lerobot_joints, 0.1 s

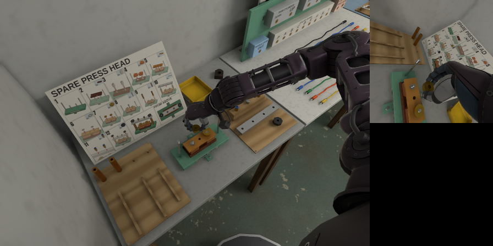R joints 24 79 -50 115 48 -38 35, 426 -309 129, 1 0 -100, 97 23 1, 20, tips 13 22 104, 20 55 106, 5 55 106, -9 36 47, -18 35 43. Torso joints 759. Base. Camera 245 63 741, 30 -50 -81, -90 -44 -6
{"j1.pos": 23.8, "j2.pos": 79.5, "j3.pos": -50.2, "j4.pos": 115.3, "j5.pos": 47.8, "j6.pos": -38.0, "j7.pos": 34.8, "grip.pos": 25, "thumb_x.pos": 12.6, "thumb_y.pos": 21.9, "thumb_z.pos": 104.4, "index_x.pos": 20.0, "index_y.pos": 54.7, "index_z.pos": 105.5, "middle_x.pos": 5.2, "middle_y.pos": 54.7, "middle_z.pos": 105.6, "ring_x.pos": -8.9, "ring_y.pos": 35.6, "ring_z.pos": 47.2, "little_x.pos": -18.3, "little_y.pos": 35.0, "little_z.pos": 43.1, "t1.pos": 759.5, "forward.pos": 0.0, "left.pos": 0.0, "turn_left.pos": 0.0}

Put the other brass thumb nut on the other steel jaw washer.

{"j1.pos": 23.2, "j2.pos": 74.1, "j3.pos": -51.3, "j4.pos": 112.8, "j5.pos": 44.4, "j6.pos": -38.2, "j7.pos": 33.2, "grip.pos": 7, "thumb_x.pos": 13.8, "thumb_y.pos": 35.9, "thumb_z.pos": 100.8, "index_x.pos": 18.8, "index_y.pos": 47.6, "index_z.pos": 103.5, "middle_x.pos": 5.0, "middle_y.pos": 48.3, "middle_z.pos": 103.1, "ring_x.pos": -9.1, "ring_y.pos": 35.8, "ring_z.pos": 46.9, "little_x.pos": -17.8, "little_y.pos": 34.2, "little_z.pos": 43.7, "t1.pos": 759.5, "forward.pos": -0.1, "left.pos": 0.1, "turn_left.pos": 0.0}
